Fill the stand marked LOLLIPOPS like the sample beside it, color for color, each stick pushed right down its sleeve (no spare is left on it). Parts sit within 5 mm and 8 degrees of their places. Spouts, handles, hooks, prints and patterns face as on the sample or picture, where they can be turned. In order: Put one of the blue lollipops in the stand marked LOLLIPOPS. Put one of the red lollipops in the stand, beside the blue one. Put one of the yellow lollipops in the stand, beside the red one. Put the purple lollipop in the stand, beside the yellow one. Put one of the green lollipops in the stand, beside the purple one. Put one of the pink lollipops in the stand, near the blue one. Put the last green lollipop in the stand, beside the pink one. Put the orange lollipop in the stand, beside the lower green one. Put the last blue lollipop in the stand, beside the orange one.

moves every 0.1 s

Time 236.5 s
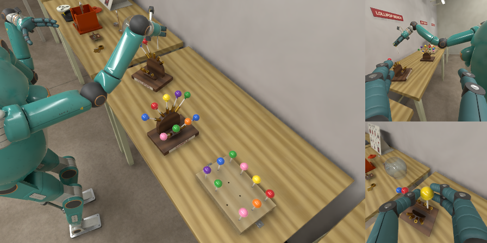C548 R467636510513555582599500484017t500482645i512516646m488517646e418646417 L340639512584507446446517418126t500575645i512426647m488426647e293700507

R479520532500495500500
R488521519500497500500t500523489m500479491
R496518507
R500513501
R500506500
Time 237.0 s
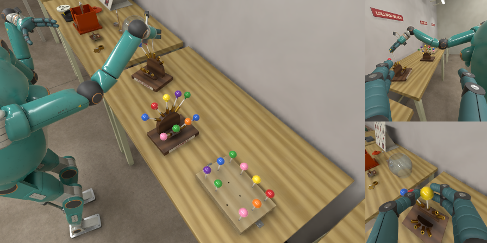C548 R461646519509556583599500489017t500482645i512516646m488517646e414648420 L340639512584507446446517418126t500575645i512426647m488426647e293700507

hold
hold
R500502500501500500500
R500503500502500499500
R500503500502500499500
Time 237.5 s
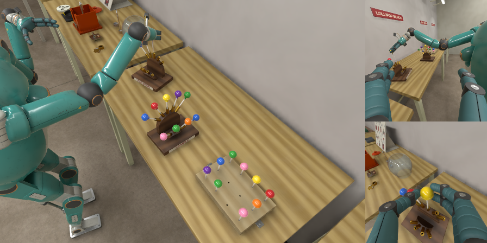C548 R461647519509554584599500489017t500482645i512516646m488517646e414650419 L340639512584507446446517418126t500575645i512426647m488426647e293700507

R500503500502500499500
R500503500502500499500
R500503500502500499500
R500503500502500500500
R500504500502500500500
